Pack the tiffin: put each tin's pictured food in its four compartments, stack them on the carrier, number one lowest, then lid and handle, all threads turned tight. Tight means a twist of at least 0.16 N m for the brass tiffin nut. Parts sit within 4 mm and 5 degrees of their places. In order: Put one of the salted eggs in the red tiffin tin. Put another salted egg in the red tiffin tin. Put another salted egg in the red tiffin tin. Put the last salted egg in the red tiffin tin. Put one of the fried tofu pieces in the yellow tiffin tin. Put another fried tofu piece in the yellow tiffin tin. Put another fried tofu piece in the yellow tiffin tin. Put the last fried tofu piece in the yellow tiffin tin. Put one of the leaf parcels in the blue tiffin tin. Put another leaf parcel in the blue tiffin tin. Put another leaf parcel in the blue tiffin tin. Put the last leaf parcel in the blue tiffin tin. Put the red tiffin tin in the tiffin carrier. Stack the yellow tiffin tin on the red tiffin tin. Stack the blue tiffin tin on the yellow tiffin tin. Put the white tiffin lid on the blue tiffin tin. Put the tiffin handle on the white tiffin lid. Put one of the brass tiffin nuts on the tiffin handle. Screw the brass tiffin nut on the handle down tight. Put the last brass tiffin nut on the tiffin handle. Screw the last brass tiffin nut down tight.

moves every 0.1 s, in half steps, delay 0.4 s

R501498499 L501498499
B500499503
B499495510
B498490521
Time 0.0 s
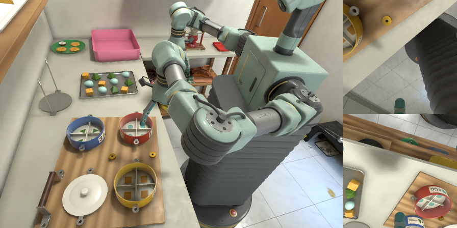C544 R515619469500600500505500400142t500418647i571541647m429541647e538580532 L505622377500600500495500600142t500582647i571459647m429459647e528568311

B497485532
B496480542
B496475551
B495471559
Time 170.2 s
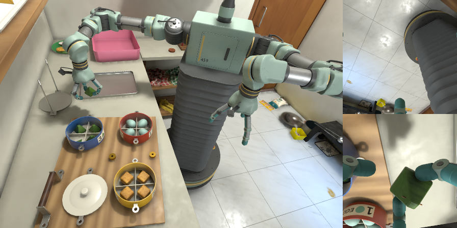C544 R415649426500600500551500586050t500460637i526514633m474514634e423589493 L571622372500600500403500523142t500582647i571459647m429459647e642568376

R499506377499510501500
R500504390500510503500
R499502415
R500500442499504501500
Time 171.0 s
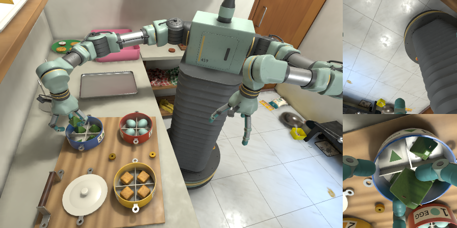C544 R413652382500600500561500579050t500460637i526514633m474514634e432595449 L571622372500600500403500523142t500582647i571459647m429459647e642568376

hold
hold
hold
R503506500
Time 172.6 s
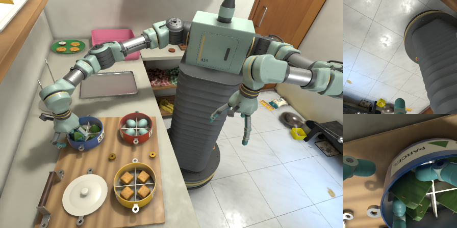C544 R412670379500600501560500580050t500460637i526514633m474514634e436604445 L571622372500600500403500523142t500582647i571459647m429459647e642568376

hold
hold
hold
R503494503
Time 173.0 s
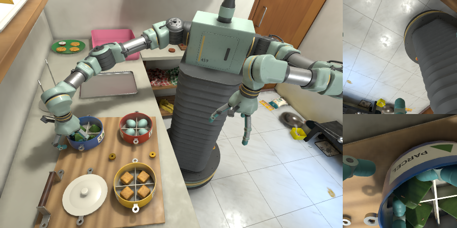C544 R412672379500600500560500580050t500460637i526514633m474514634e436605445 L571622372500600500403500523142t500582647i571459647m429459647e642568376

hold
hold
hold
Rt500499501i498500499m502500499
Ri499500500m501500500
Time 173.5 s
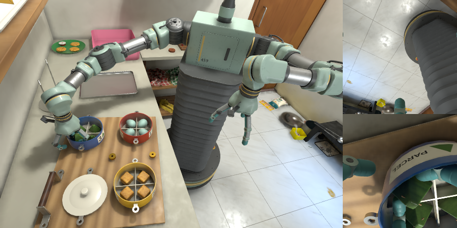C544 R412672379500600500560500580050t500460637i526514633m474514634e436605445 L571622372500600500403500523142t500582647i571459647m429459647e642568376

Ri501500500m499500500
Rt500498502i502501500m498501500
Rt500497503i504502501m497502500
Rt500499502i506504504m494504504
Rt500505498i504503504m496503504
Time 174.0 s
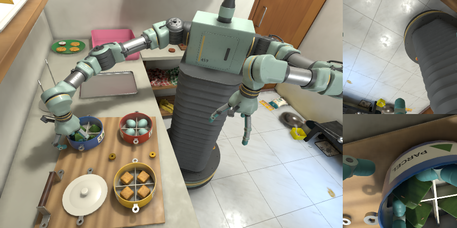C544 R412672379500600500560500580051t500459637i526514633m474514634e436605445 L571622372500600500403500523142t500582647i571459647m429459647e642568376

Rt500506498
Rt500505498i501502501m499501501
Rm499501501
Ri501502501
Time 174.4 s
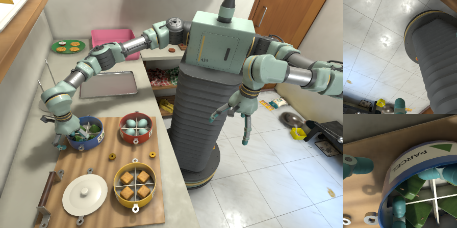C544 R412672379500600500560500580057t500456640i530515635m471516634e436605445 L571622372500600500403500523142t500582647i571459647m429459647e642568376

Rm499502501
hold
hold
hold
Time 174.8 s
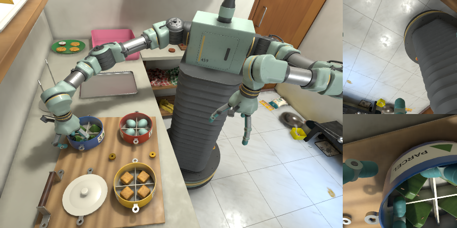C544 R412672379500600500560500580056t500463637i531518637m469518637e436605445 L571622372500600500403500523142t500582647i571459647m429459647e642568376

Rm498501500
hold
Ri502500501
Rm498500501
hold
R504496502
R504486502
R503470503
R503434503m499500500
R503406503i499500499m501500499
R504400502t500501500
R503420503
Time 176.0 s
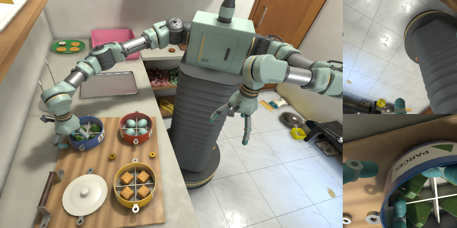C544 R412671379500600501560500580058t500463637i532518638m468518638e436604445 L571622372500600500403500523142t500582647i571459647m429459647e642568376

R503454503
R501480501
hold
hold
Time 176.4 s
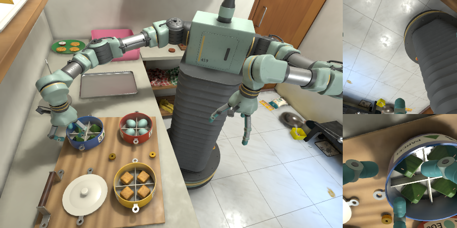C544 R413656379499600500560500580057t500463637i531518637m468518637e433596447 L571622372500600500403500523142t500582647i571459647m429459647e642568376

hold
hold
Rt500489504i509505504m491505504
Rt500465506i530517507m470517507
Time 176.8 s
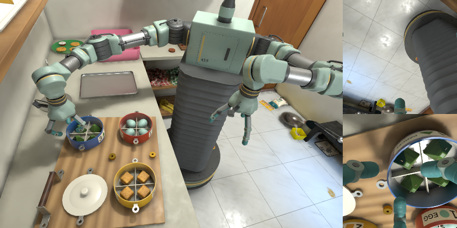C544 R412652379500600500560500580056t500464637i531518637m469518637e433595447 L571622372500600500403500523142t500582647i571459647m429459647e642568376

R503496503t500442497i547527501m453527501
Rt500442487i551529490m449529490
Rt500462485i535520487
Ri521512487m479512487
Rt500494495
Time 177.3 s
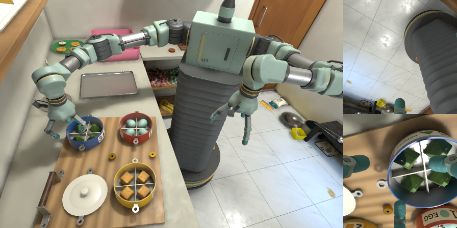C544 R412652379500600500560500580118t500430644i557533645m443533645e433595447 L571622372500600500403500523142t500582647i571459647m429459647e642568376

hold
R506496503t500503502i497498502m504498502
R510494510t500512510i489494508m511494508
R518490522500502500500t500512510m511494508
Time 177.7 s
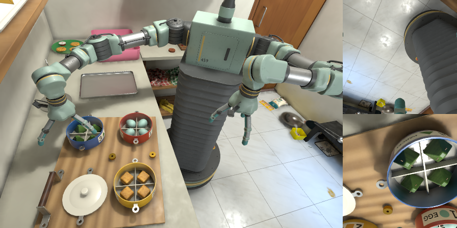C544 R412652379500600500560500580142t500393629i593553631m407553631e433595447 L571622372500600500403500523142t500582647i571459647m429459647e642568376

R532484539500504500500t500512510i490495507m510494508
R545478556500506500500t500505504i492496506m508495506
R561474572500508500500t500505503
R570474585500510500500i496498502m504498502
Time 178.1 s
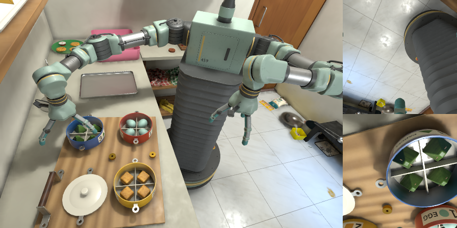C544 R414652380500600500560500580142t500401635i587550635m413550635e432595449 L571622372500600500403500523142t500582647i571459647m429459647e642568376

R576474591500512500500t500506503i493496504m507496504
R577478592501512499500t500499499i498498501m501500500
R577482592500512497500t500502500i495497503m504498502
R576488591500512497500t500499500i502501499m498502499
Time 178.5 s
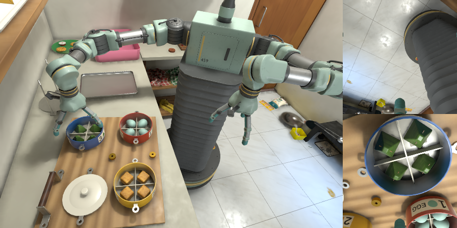C544 R421649389499600500563501578142t500407640i580546641m421546641e428594458 L571622372500600500403500523142t500582647i571459647m429459647e642568376

R569490584501510499500t500502501i498499501m502499501
R561492572501508499500t500505503i494497503m506496504
R545494553501506499500t500499500i502501499m498501499
R532498539501506499500t500498500i504502498
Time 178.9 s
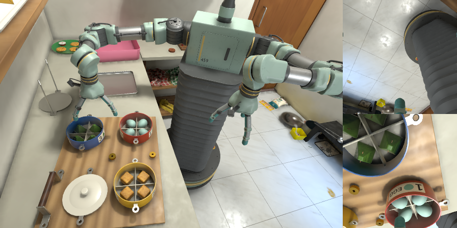C544 R435645406499600500569501573142t500410641i575543643m424544643e424593474 L571622372500600500403500523142t500582647i571459647m429459647e642568376

R518498519t500497499
R508498509
hold
hold
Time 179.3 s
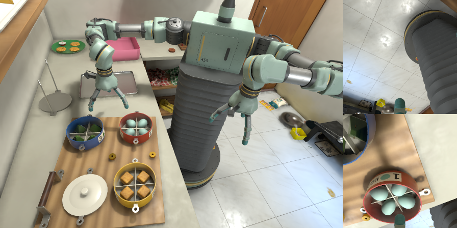C544 R445645419499600500573500569142t500410642i576544643m424544643e423591485 L571622372500600500403500523142t500582647i571459647m429459647e642568376

hold
hold
hold
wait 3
R501498501 B498499504
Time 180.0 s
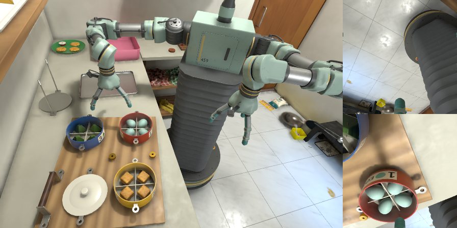C544 R446645419500600501573500568142t500409642i578545642m422545642e423591486 L571622372500600500403500523142t500582647i571459647m429459647e642568376

B493497515
B486495531
B478492547
R504494507 B472489560
B468486568
B467486572
B467486572
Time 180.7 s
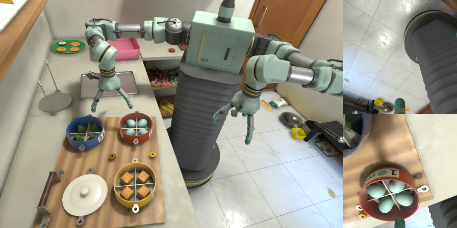C544 R449645416500600501569499572142t500409642i578545642m422545642e422591480 L577622376500600500402500517142t500582647i571459647m429459647e649568387

B470487568
B474488558
R501498499 B480491545
B487495530
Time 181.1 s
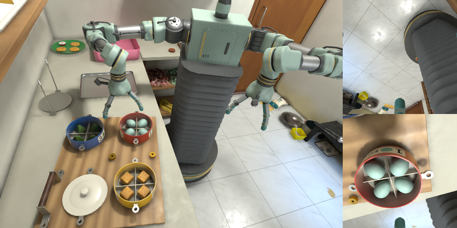C544 R463645409500600500554500584142t500409642i578545642m422545642e424591465 L596621395500600500400500498142t500582647i571459647m429459647e664568419

B494498514
hold
hold
hold
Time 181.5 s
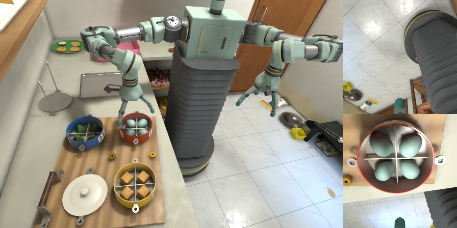C544 R473645404500600500540500592142t500409642i578545642m422545642e426591454 L607622410500600500402500483142t500582647i571459647m429459647e670568442

hold
hold
R503516506
R506538503500502500500
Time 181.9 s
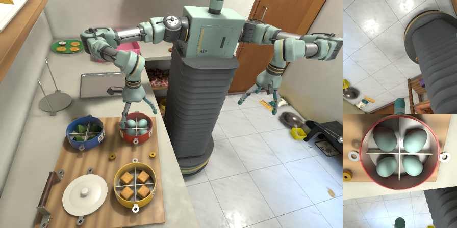C544 R475645402500600501539500592142t500409642i578545642m422545642e427591453 L608622411500600500402500481142t500582647i571459647m429459647e671568443

R507566504 L503500500
R507580504499504499500
R504578504
R503564503
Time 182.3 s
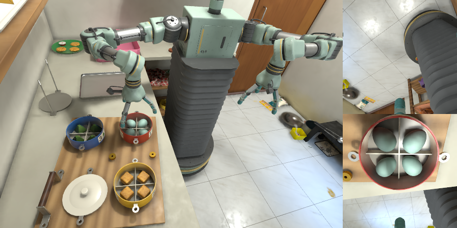C544 R475647403500600500539500592142t500409642i578545642m422545642e426592454 L608622412500600500402500481142t500582647i571459647m429459647e671568443

R503540503
R503524503
hold
hold
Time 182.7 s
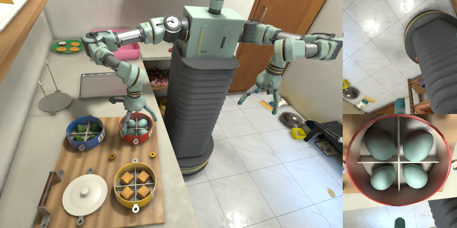C544 R476661403500600500541500591142t500409642i578545642m422545642e427596454 L608622411500600500402500481142t500582647i571459647m429459647e671568443

hold
Rt500506503i497499502m503498502
Rt500514505i490495505m510494505
hold
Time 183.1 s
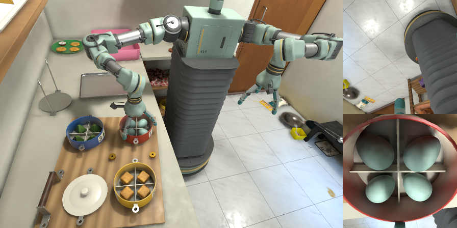C544 R476665403500600500541500591142t500409642i578545642m422545642e427598454 L608622411500600500402500481142t500582647i571459647m429459647e671568443

Ri491495503m498501499
Rt500499501i497498502m504497503
Rt500510504i483490506m520487508
Rt500522506i469481507m537477509
Rt500528505i464479505m539476507
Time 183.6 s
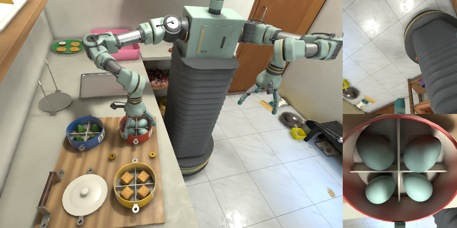C544 R476665403500600500540500591142t500419645i571541646m427543644e427598454 L608622411500600500402500481142t500582647i571459647m429459647e671568443

Ri465480505
Rt500527505
Rm536477506
hold
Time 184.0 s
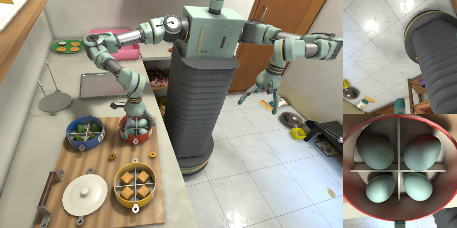C544 R476665403501600500541500591142t500419646i568539647m429542645e427597454 L608622411500600500402500481142t500582647i571459647m429459647e671568443

hold
R500492503t500526505i467481505m534478506
R501482504
R501458504t500525505i468481505m533478506
R500432506
R494410508t500524506i469482506m531478507
R484398515i470483506m530479507
R463404525499498501500
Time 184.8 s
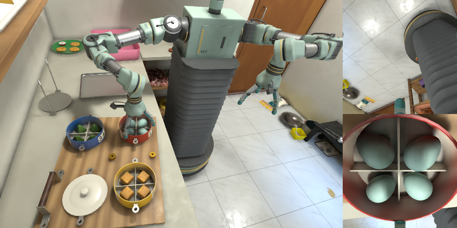C544 R475665403500600500540500591142t500418646i568539647m429541645e427597454 L608622411500600500402500481142t500582647i571459647m429459647e671568443

R441420540500496500500i471483505
R415442553500496500500t500527506i470482505m532478507
R400458563500496500500t500528506i469481505m533477507
R392466567500494500500
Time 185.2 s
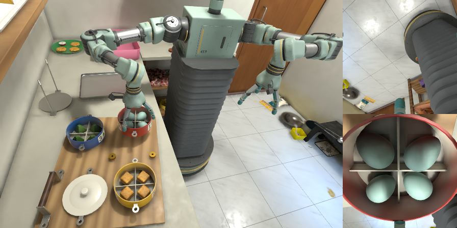C544 R474649405500600500541500591142t500418645i568539647m428541645e424590458 L608622411500600500402500481142t500582647i571459647m429459647e671568443

R391470568
R391470568501494501500e490448609
R391468568501494501500e498456602
R391468568
